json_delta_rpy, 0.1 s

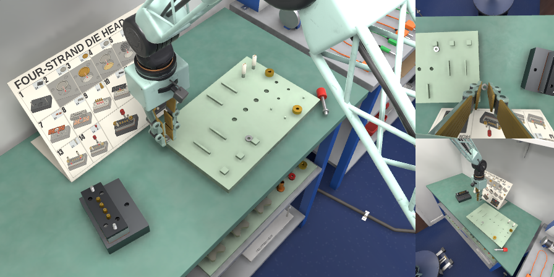R 881 -86 101, 0 -2 -100, 14 99 -2, 19. Camera 294 377 1041, 42 -44 -79, -72 -69 0

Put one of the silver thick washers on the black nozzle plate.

{"arm": {"position": {"x": 1.9, "y": 24.1, "z": 3.8}, "rotation": {"roll": 0.1, "pitch": -0.2, "yaw": 0.8}, "grip": 0.00}}
